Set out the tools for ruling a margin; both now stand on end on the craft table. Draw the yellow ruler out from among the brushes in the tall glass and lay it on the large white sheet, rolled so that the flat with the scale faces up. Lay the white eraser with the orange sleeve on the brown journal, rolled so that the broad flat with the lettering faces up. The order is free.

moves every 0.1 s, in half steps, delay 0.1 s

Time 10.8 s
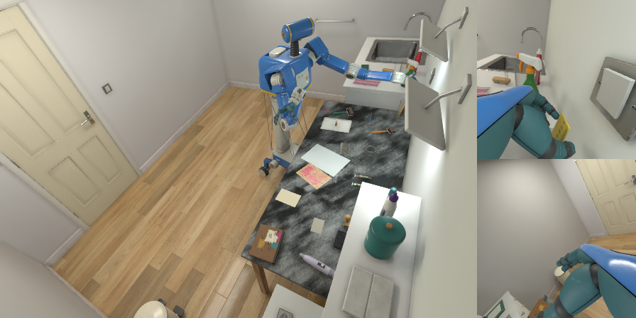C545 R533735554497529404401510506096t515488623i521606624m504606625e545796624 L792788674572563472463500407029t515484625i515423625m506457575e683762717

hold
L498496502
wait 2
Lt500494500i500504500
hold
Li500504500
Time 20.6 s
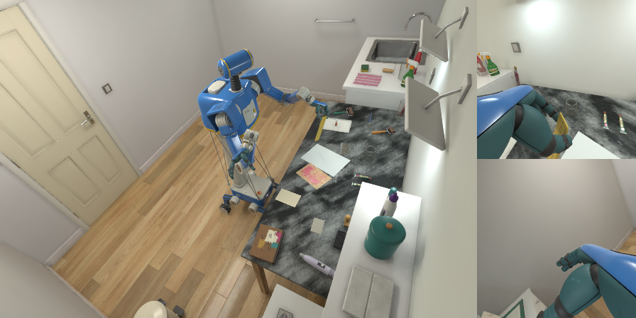C545 R465735460522529407402510480096t515488623i521606624m504606625e459796531 L603780602510582444402500482016t516473625i516430625m506455563e546785689

L503574464516500503500
L508556447
L511546435
L512540427
L512542423498500498500
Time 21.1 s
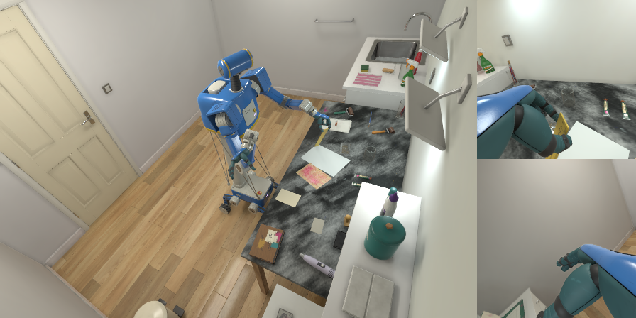C545 R465735460522529407402510480096t515488623i521606624m504606625e459796531 L605797590509587452402500482016t516473625i516430625m506455563e545788682

L512552421496500498500
L514560421492500499500
L514570423492500499500e491510445
L512578427490500497500e490510449
L511584435490500497500e486510451
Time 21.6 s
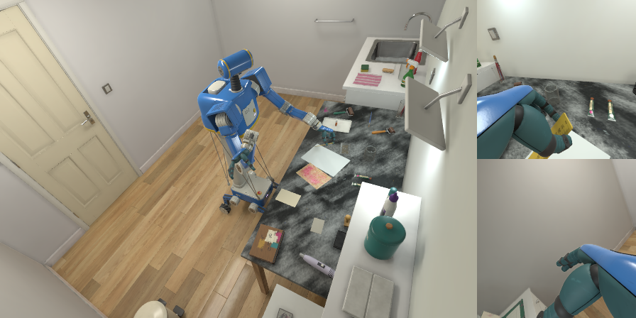C545 R465735460522529407402510480096t515488623i521606624m504606625e459796531 L608812570509585448402500482016t516473625i516430625m506455563e545791667

L509590441490498497500e482510449
L508592449490498499500
L506598453490500499500
L507598463490500499500
L506596471492500497500
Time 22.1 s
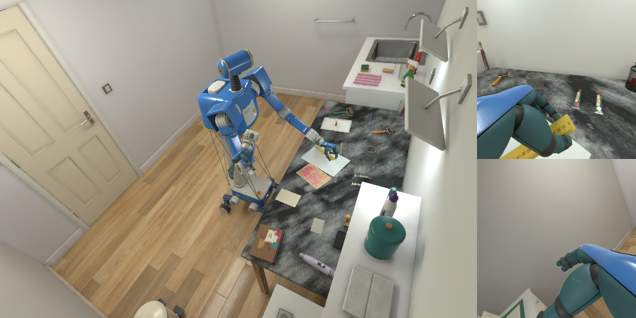C545 R465735460522529407402510480096t515488623i521606624m504606625e459796531 L611836555511580442402500482016t516473625i516430625m506455563e541793654

L505588482492500497500
L503578488494500498500
L504558494494498500500
L500540496
L498520500
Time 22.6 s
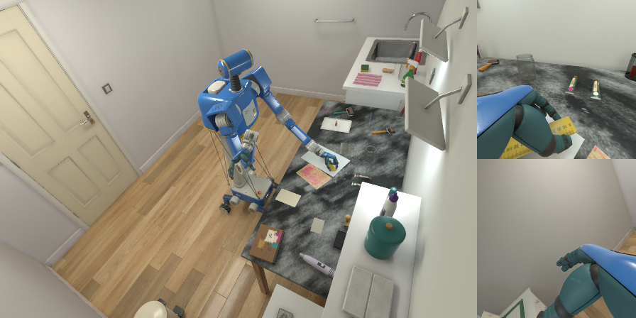C545 R465735460522530407402510480096t515488623i521606624m504606625e459796531 L612856550511577437402500482016t516473625i516430625m506455563e537793643

hold
hold
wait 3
L502496504
L504496506
hold
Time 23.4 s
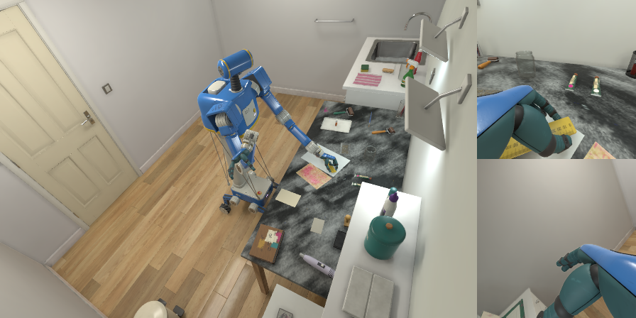C545 R465735460522529407402510480096t515488623i521606624m504606625e459796531 L612857550512577437402500481016t516473625i516430625m506455563e537792641

hold
L498498502
hold
L498500502
L498504502
L498506502
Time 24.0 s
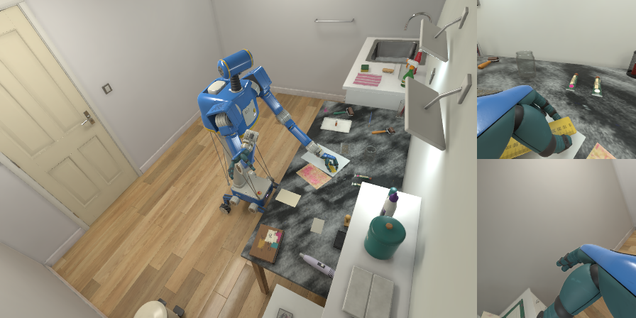C545 R465735460522529407402510480096t515488623i521606624m504606625e459796531 L612858551512577437402500481016t516473625i516430625m506455563e537792640

L498508502
L500510502
L500510502
L500510502
L498496504
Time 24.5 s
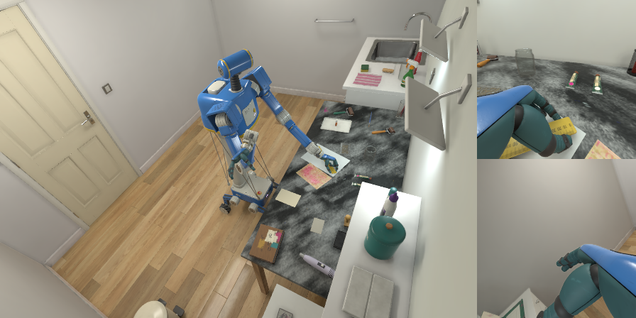C545 R465735460522529407402510480096t515488623i521606624m504606625e459796531 L612860551512577437402500482016t517473625i516430625m506455563e537792638

hold
hold
hold
hold
hold
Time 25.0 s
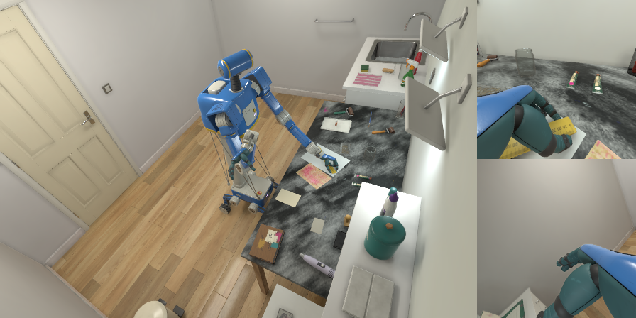C545 R465735460522530407402510480096t515488623i521606624m504606625e459796531 L612860551512577437402500481016t516473624i516430625m506455563e537792639

Lt501490498i501511498
Lt501500500i500501500
Lt500502500i500498500
Lt500504500i500496500
Lt499509500i500494500m500501503
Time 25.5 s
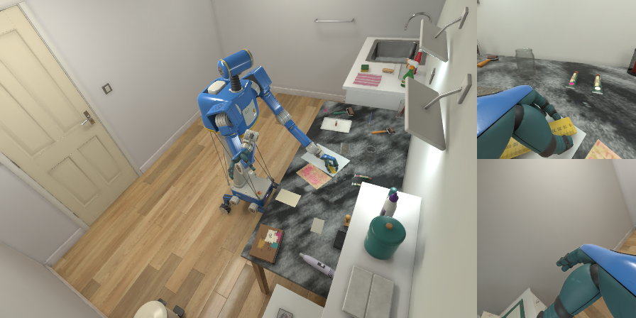C545 R465735460522529407402510480096t515488623i521606624m504606625e459796531 L612860551512577437402500481019t516475625i516428626m506455563e537792639

Lt499509500i500494500m500501506
Lt499506500i499498500m500502508
Li499501500m500501507
Lm500500505
hold
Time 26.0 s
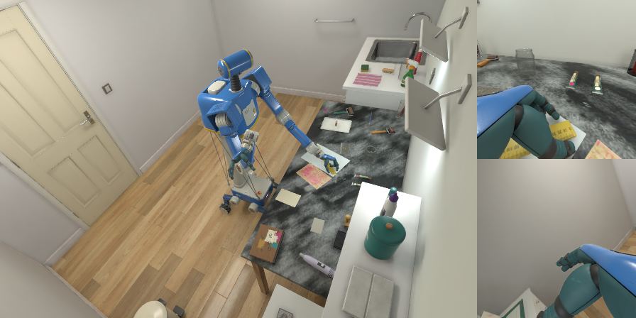C545 R465735460522529407402510480096t515488623i521606624m504606625e459796531 L612860551512577437402500481028t516483625i515424626m506457572e537792639

Lt499500499m500500502
Lm500500501
hold
Lt500499500
hold
hold
L498498502
Li500501499
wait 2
Li500499500
L500494502t500504501i500496501
L500474502500500498500t500505501
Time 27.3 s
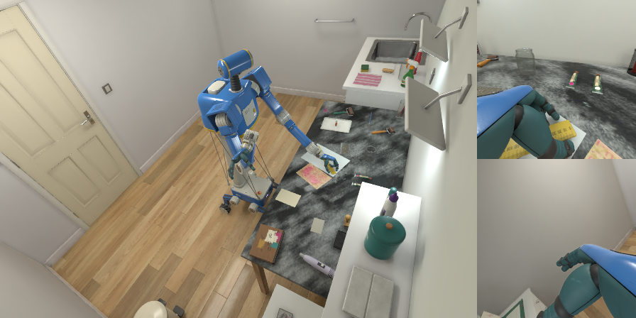C545 R465735460522529407402510480096t515488623i521606624m504606625e459796531 L612860551512577437402500481027t515482624i515425625m506457574e536792639

L500452504t500500501i500500501
L501426514t500493499i500506499m500500499
L502414530498496500500t500498500i500501500m500500501e509510557
L509428559498490500500t500499500i500501500e510512571
L515454587498484500500t500501500m500500501e502514576
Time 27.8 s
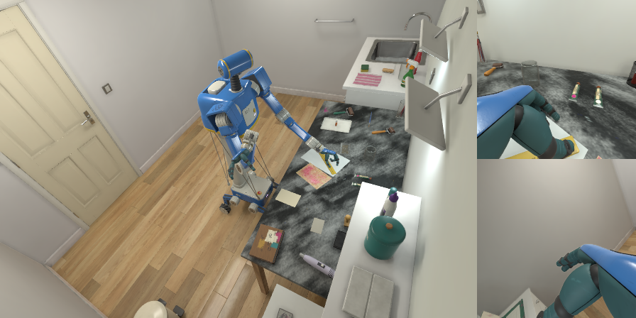C545 R465735460522529407402510481096t515488623i521606624m504606625e459796531 L613846554513577437402500480026t515481625i515425625m506457574e537794647

L521476607498480500500e490516577
L523486612498480498500e484514574
L521492613498480498500e482512570
L521494615500480498500e481510568
L521494613500480500500e481506564
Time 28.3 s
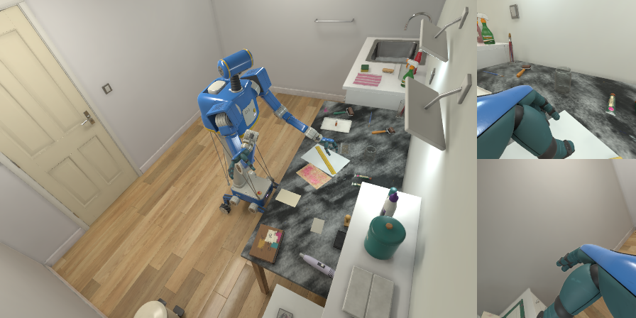C545 R465735460522529407402510480096t515488623i521606624m504606625e459796531 L618841580524576439407500464026t515482624i515424626m506457575e534798666

L523494614498480500500e481504562
L521494613498480498500e479500558
L521492613498478498500e480498556
L521492611500478498500
L521494611500480500500
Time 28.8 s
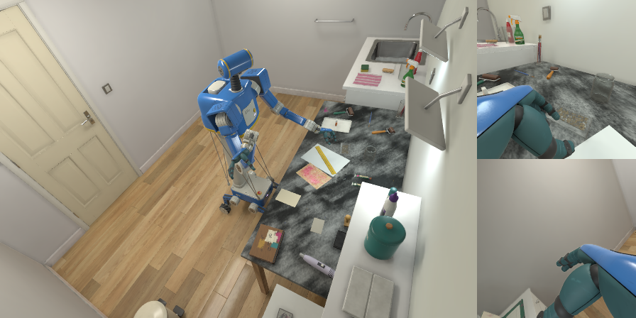C545 R465735460522529407402510480096t515488623i521606624m504606625e459796531 L624840609535575444415501448027t515482624i515424626m506457575e529799682

L521494613500480500500
L521492613498480498500e484490547
L521492611498478498500e488488545
L521494611498478498500e489488541
L521494611500480500500
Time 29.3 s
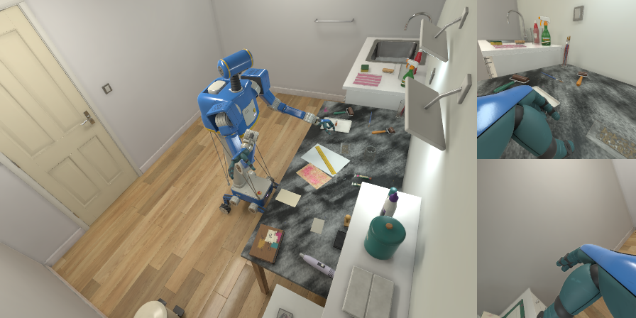C545 R465735460522529407402510480096t515488623i521606624m504606625e459796531 L630839636545574450425500434027t515482624i515424626m506457575e525797695

L521492613500480500500
L521492611500480498500
L521494613498478498500e492486531
L521494611498478498500e498482530
L521492609500480500500
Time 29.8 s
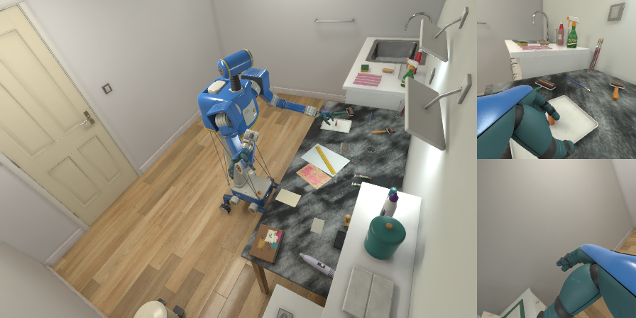C545 R465735460522529407402510480096t515488623i521606624m504606625e459796531 L636837665554573458438500421027t515482624i515424626m506457575e522794703

L518494595500482500500
L514494573500486498500
L505496542
hold
hold
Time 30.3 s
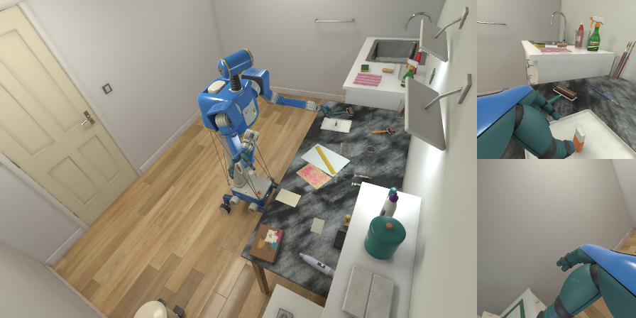C545 R465734460522529407402510480096t515488623i521606624m504606625e459796531 L640837683558573464447500415027t515482624i515424626m506457575e521791708

hold
hold
hold
L498496496
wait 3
L510510497t500497500i500503500
